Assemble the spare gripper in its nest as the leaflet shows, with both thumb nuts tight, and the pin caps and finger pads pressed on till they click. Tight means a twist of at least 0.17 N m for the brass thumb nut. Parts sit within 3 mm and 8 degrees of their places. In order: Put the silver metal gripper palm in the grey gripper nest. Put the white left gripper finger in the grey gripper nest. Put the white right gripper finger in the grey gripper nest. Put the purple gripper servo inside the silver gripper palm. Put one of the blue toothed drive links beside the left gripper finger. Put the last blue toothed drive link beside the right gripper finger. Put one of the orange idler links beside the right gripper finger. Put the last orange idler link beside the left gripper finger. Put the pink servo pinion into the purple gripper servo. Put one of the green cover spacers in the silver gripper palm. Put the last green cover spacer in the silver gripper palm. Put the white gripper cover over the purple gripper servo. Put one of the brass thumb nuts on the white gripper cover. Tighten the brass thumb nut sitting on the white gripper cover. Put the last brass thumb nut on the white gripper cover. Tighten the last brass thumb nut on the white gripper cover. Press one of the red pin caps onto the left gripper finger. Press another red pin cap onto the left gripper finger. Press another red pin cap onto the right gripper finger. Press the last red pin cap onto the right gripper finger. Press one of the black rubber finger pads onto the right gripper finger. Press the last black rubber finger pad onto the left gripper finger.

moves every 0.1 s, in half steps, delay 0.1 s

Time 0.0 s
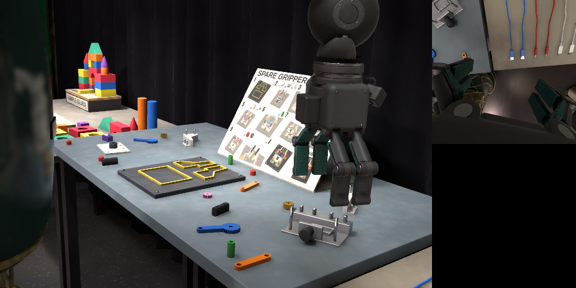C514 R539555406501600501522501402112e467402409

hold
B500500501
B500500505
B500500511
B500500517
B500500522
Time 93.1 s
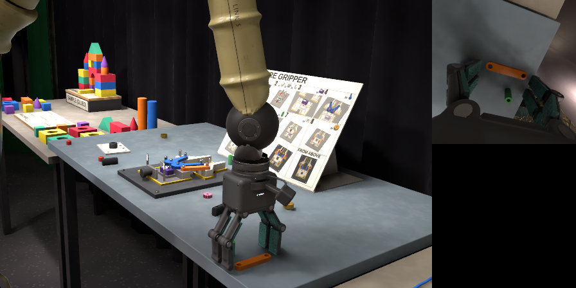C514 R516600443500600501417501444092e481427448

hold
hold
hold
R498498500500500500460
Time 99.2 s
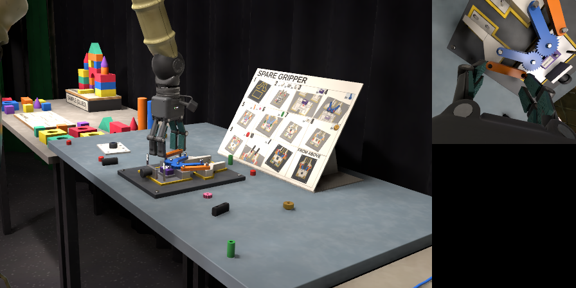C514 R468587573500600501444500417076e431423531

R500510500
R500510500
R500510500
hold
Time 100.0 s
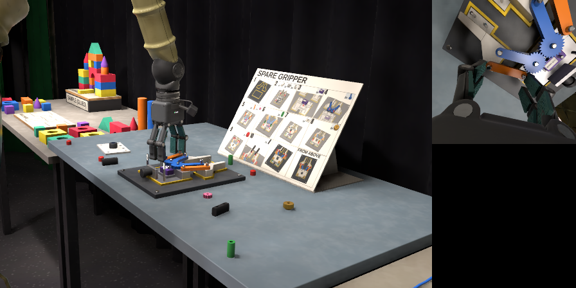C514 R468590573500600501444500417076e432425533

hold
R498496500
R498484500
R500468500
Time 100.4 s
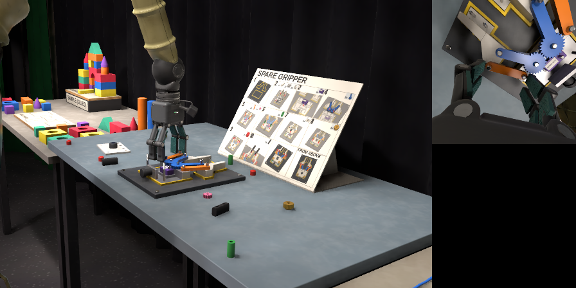C514 R468590572500600501444500417081e433425533

R503444494500498500500
R505430483500490502490
R521432453503470505500
R537448421504450509480
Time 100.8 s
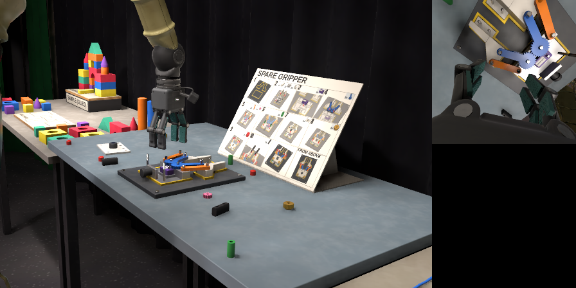C514 R468581572500600501445501416081e429418526

R549472399504438513500
R552494392501434514470
R550502391499432514500e609508371
R548502391500430512491
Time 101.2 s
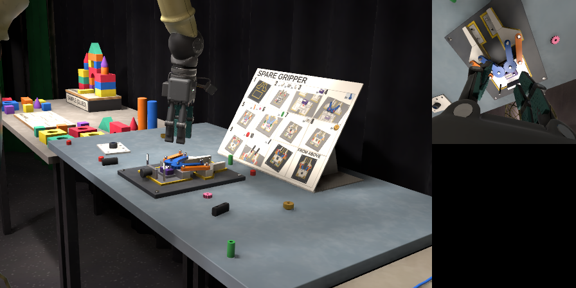C514 R478572551491600502487501401050e448412499

R553504388498430512500
R550512393496434511495
R542538414494446509500
R529564440495460507500
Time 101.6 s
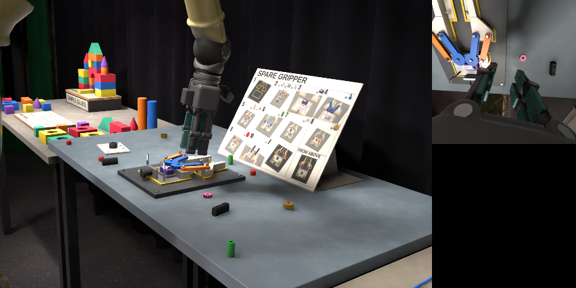C514 R489573527483598495538502407036e467416473

R516572468495478503500
R506566489e537540533
R498544498
R498524502
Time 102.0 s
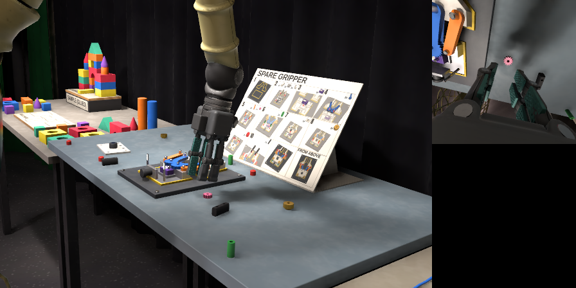C514 R494588518481598489555501416036e478426474

R500510500
R500504500
hold
hold
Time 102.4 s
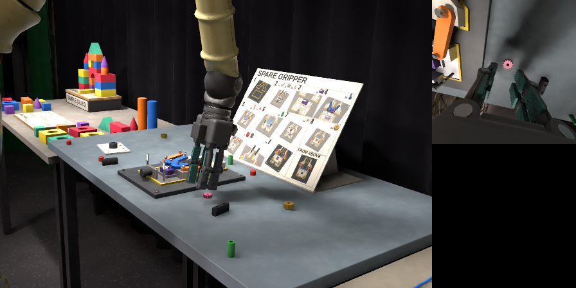C514 R494591518481598489554501416036e480428477

hold
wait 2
R502514500498498500500
R502526500
R502528500
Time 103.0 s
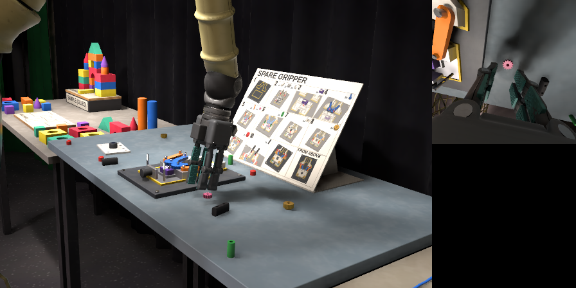C514 R494592518482598488555500416036e480428478

R502520500
R500510500
R498502500
hold
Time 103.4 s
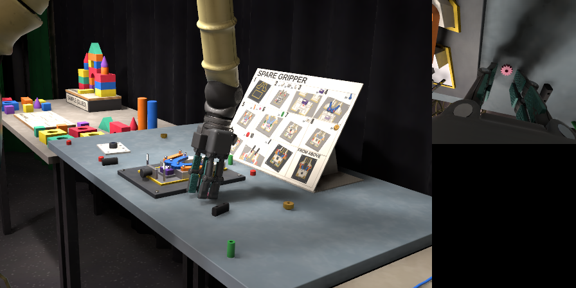C514 R494597518482598488555500417036e482432481

R500500500500500500489
hold
hold
hold
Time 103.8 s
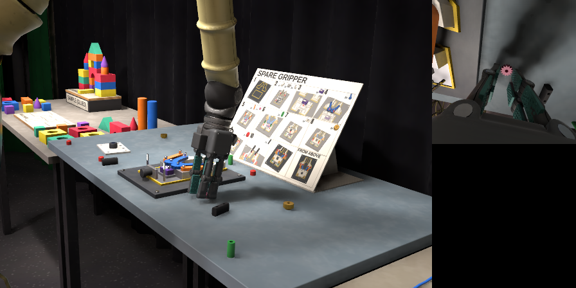C514 R494597518482598488555500417025e482432481

R498498500500500500474
hold
hold
hold
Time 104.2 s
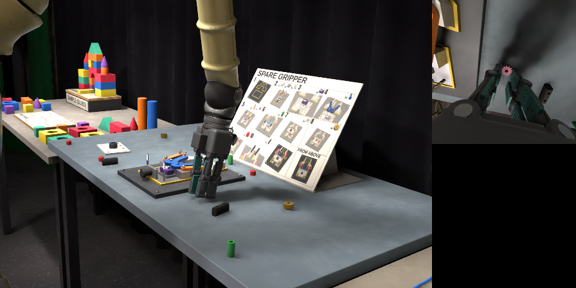C514 R494597518482598488555500417018e482432481

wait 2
R500484502
R500464502
R498434502
R493410505e458448454
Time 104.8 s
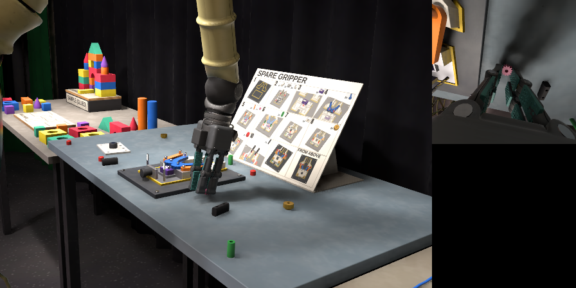C514 R494593519482598488555500417018e480429479

R471408527498504500500e448446470
R446426553498510502500e446456504
R427458576498516502500e452470540
R419486587500518502500
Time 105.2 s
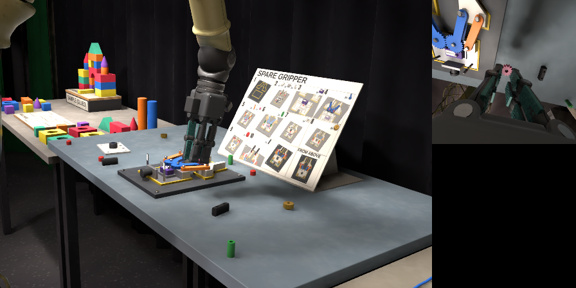C514 R488575524482598488552500415018e469418474

R420508581502518502500
R428522570502516500500
R450536550502510500500
R470546531502506502500
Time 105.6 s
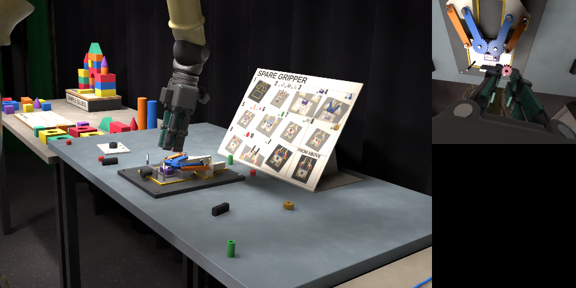C514 R472575541480598490541499409018e461416489

R487540514
R496526501
R498512500
hold
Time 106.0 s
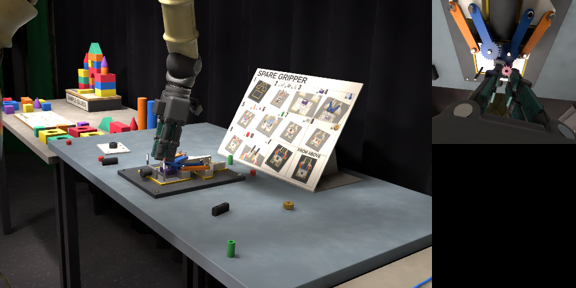C514 R468583545479597491539500408018e464421496

hold
hold
hold
R498500500
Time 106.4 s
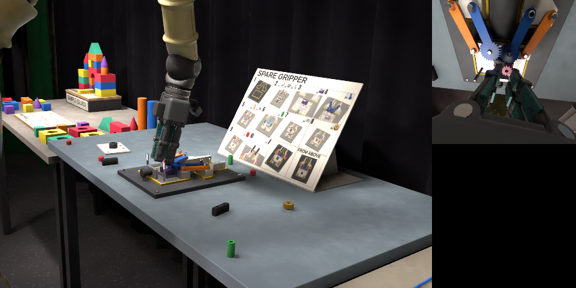C514 R468584545479597491539500408018e464421497

hold
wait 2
R500502500500502498500
R500508500
R500510500500502500500
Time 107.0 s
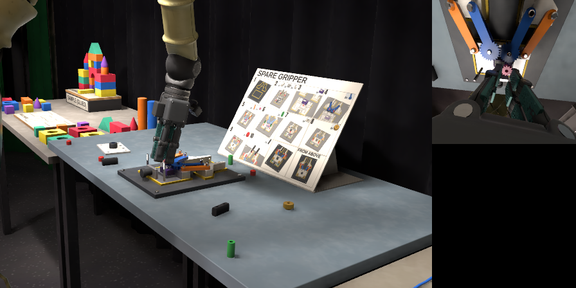C514 R468584545479598492538500408018e464421497

R500510498
R500508498
R500508500
R500510502
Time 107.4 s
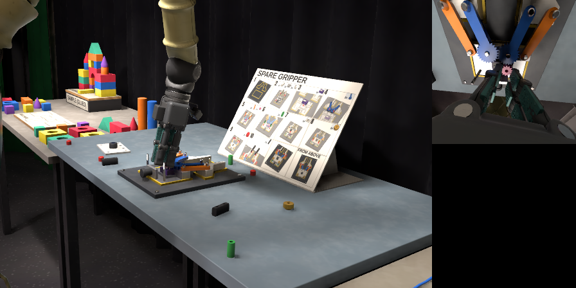C514 R468586545479597492537500407018e465422498

R500512500
R500508500
hold
R498500500
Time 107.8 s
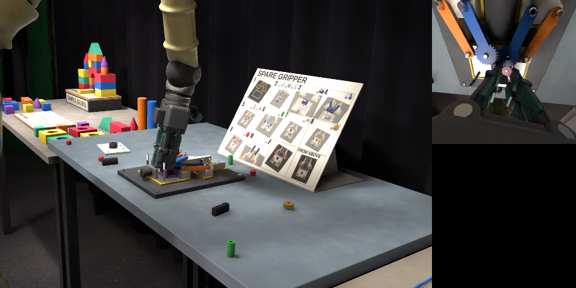C514 R468588545479598492537500407018e465424499

hold
hold
hold
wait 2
R500500500500500500510
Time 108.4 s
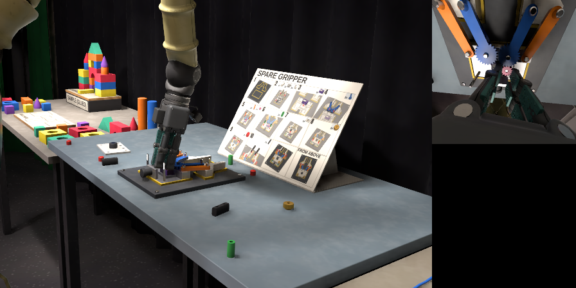C514 R468588545479598492537500407018e465424500

R500500500500500500504
hold
hold
R500492502
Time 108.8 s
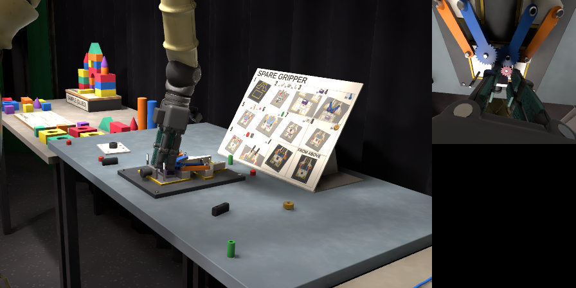C514 R468588545479598492537500407022e465424500

R500478502
R501458496
R502438488
R514434466500500498500
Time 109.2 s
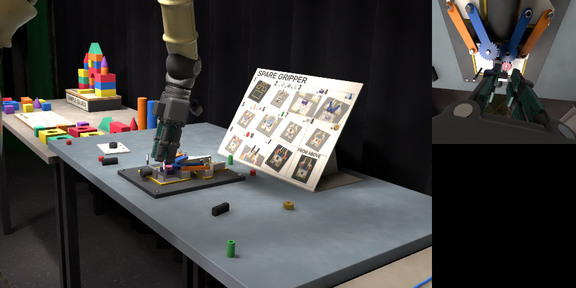C514 R468582544479598492537500407022e463421497

R531448430501500494500
R544470402503500494503
R549488389503500494503e502480413
R549498385501500492500e502486421
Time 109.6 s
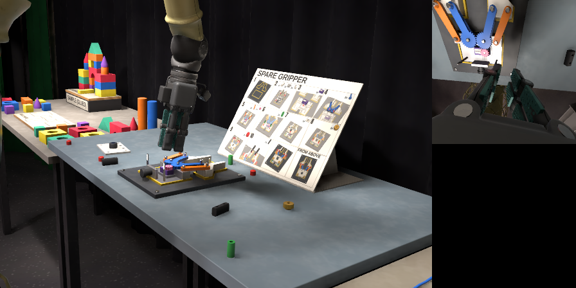C514 R475572528483598494537501407025e459412480

R549500387501500492500
R549500389501500492500
R549500387499500492500
R551500387499500492500
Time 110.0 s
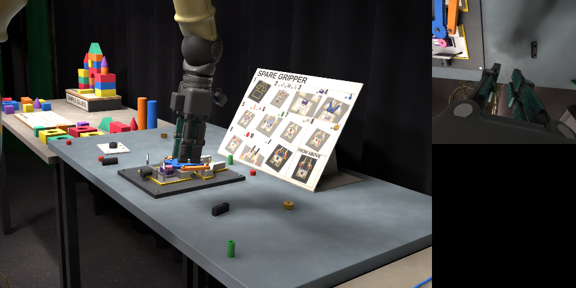C514 R486572503488599497537501407025e460409462

R551500387501500492503e496496424
R549500387501500492500e496500422
R549500385500500490500e492502423
R551500387500500490500e489504425
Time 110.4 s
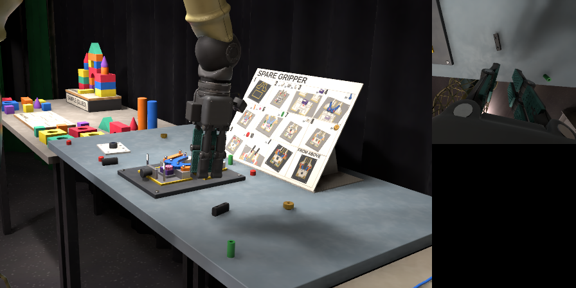C514 R498572479493600499537501407028e459409443

R551500389501500492500
R548510393501500492500
R544532406499500492500
R533550431
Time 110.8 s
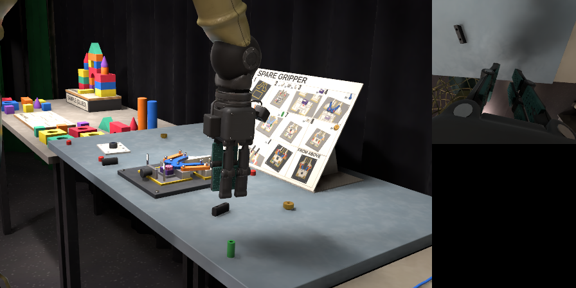C514 R508574455499600501537502407028e458411424

R519558463
R509552483498500498500
R501536494
R498518500
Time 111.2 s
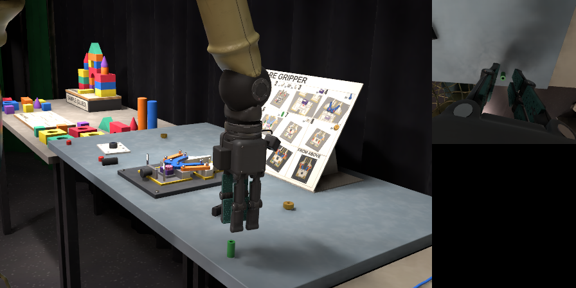C514 R512585448500600501537501407028e467418423

hold
R500502500
hold
hold
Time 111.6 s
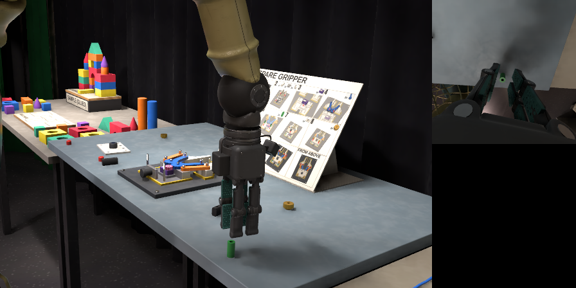C514 R512587448501600501537500407028e469419425

hold
hold
hold
R500510500
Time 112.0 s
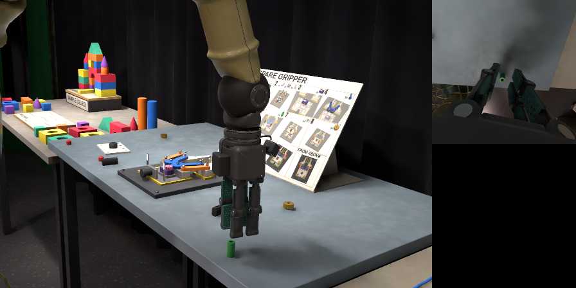C514 R512587448501600501537500407028e469419425

R500520500
R502528502
R502530502
R500524500
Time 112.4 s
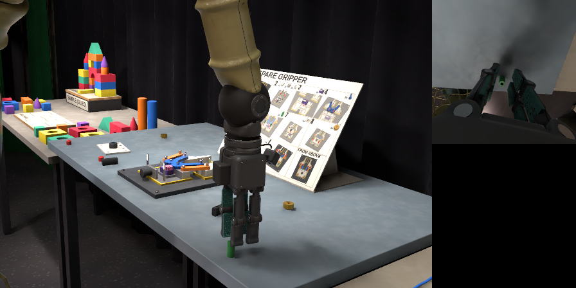C514 R512592448501600501537500407028e473422427

R500514500
R498506502
hold
hold
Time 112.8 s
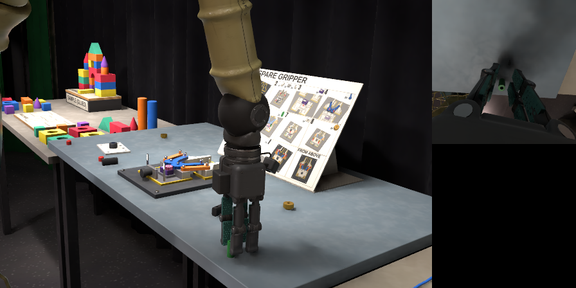C514 R512595448501600501537500407028e476424430

R500498500500500500492
hold
hold
hold
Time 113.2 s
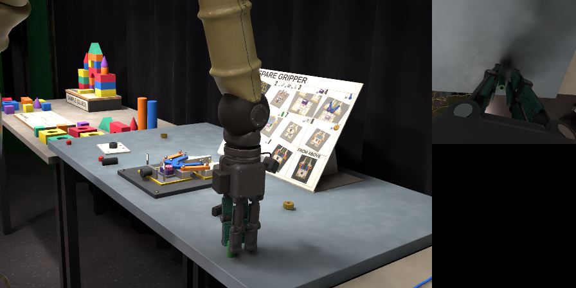C514 R512595448501600501537500407020e476424429

R500500502500500500480
hold
hold
hold
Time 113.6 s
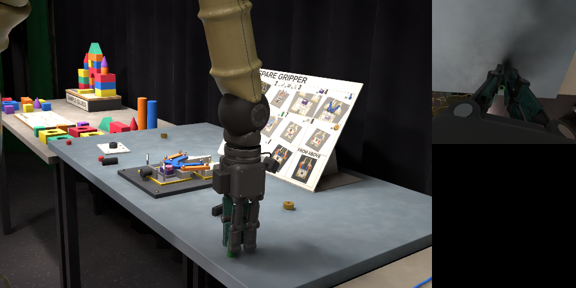C514 R512595448501600501537500407012e476424429

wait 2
R498482500e485490483
R498460502
R498430502
R495406507500502500500
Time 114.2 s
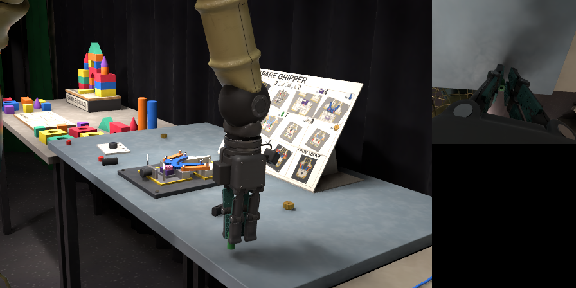C514 R512589448501600501537500407012e472422426

R484402534500510500500
R470418566500518502500
R458454594498524502500e462460572
R452484609500530502500e484472599
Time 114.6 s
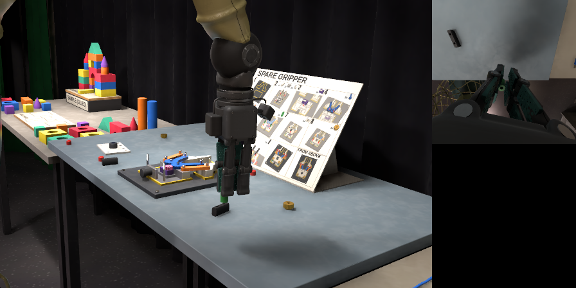C514 R508570457501600501528500404012e456410426

R449498615502532500500e492480612
R446500616502532500500e489484608
R446500616502532500500e483490605
R446500616502532500500
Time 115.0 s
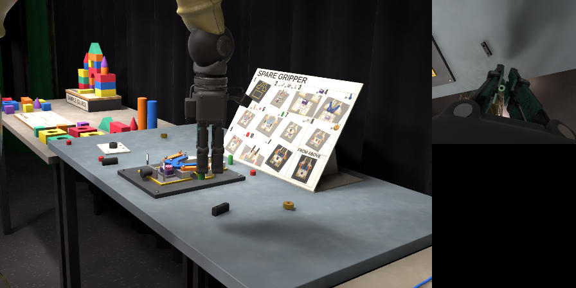C514 R496570482501600499505499400012e452404451

R449500615504532501500
R449500615504532501500
R447502614502532502500
R447502614502532502500
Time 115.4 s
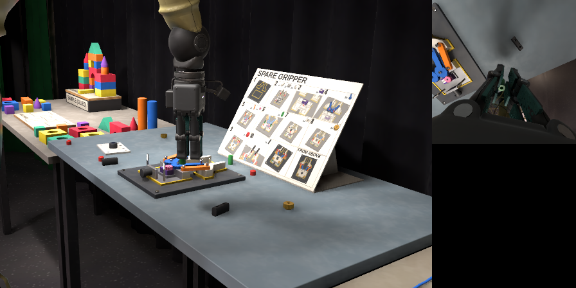C514 R485569507501600500481500402012e445403475

R451502611504530501500
R455506602504528501500
R463518579502522500500
R476530555502516500500
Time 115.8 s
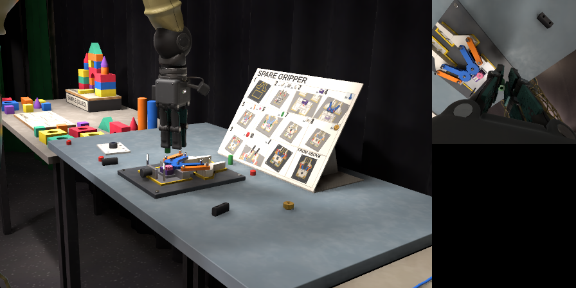C514 R475570529501600500460500408012e435404495

R488530530
R496522509
R498512500
hold
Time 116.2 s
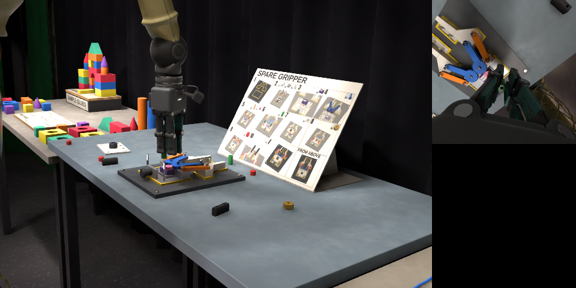C514 R472576535501600501456501410012e436408504

hold
hold
R500502500
hold
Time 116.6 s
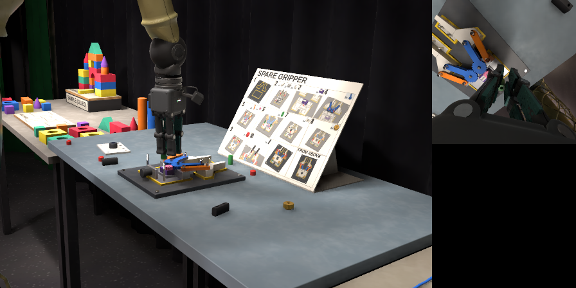C514 R472576535501600501456501410012e436408504

R500500500
hold
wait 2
R500502500
R502504500
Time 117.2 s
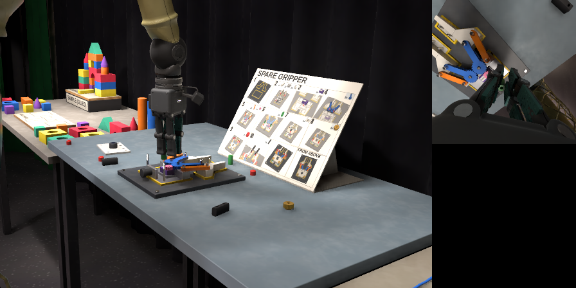C514 R472576535501600501456501410012e436408504

R502506500
R500508500
R500510500
R500510500
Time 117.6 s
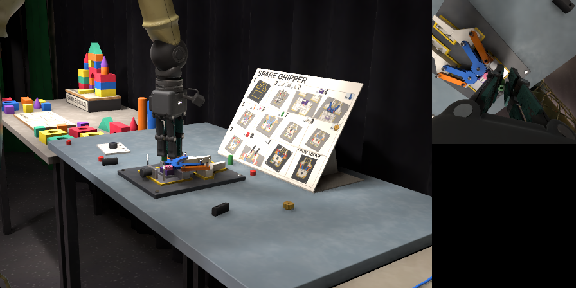C514 R473578535501600501456501410012e438409505

R500510500
R500510500
R500510500
R498510500
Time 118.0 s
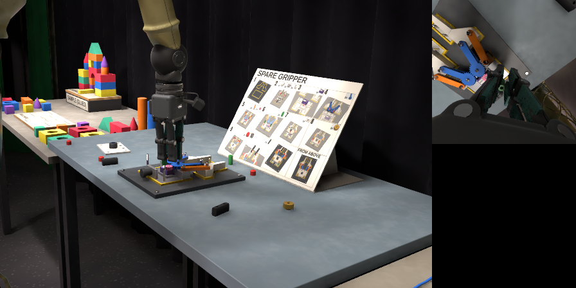C514 R473580535501600501456501410012e439411506

R498510500
R500510500
R500510500
R500510500
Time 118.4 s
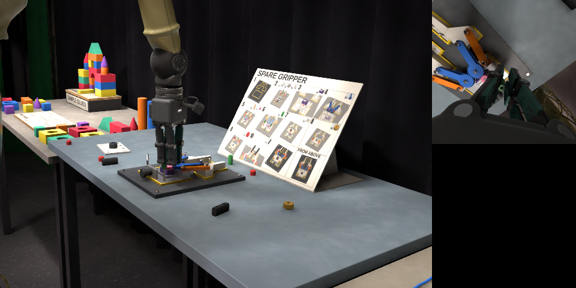C514 R473582534501600501456501410012e441412508

R500510500
R500510502
R500510502
R498510500
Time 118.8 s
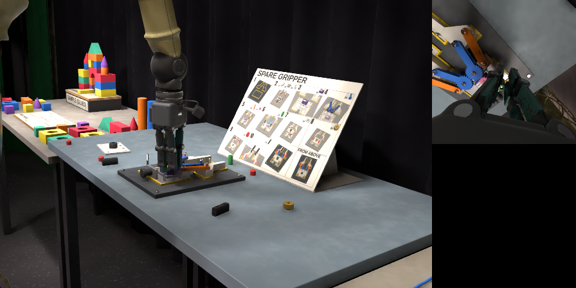C514 R473585535501600501456501410012e443414509

R498510500
R500510500
R500510500
R500510500
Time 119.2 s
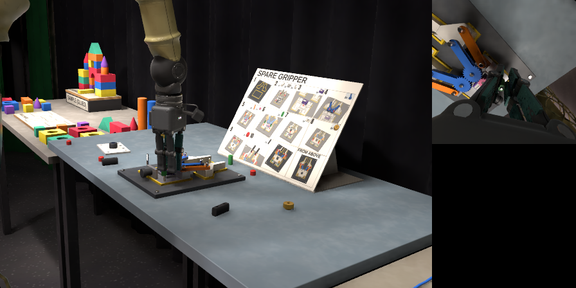C514 R473587535501600501456501410012e444415511

R500510500
R500510500
R500510500
R500510502
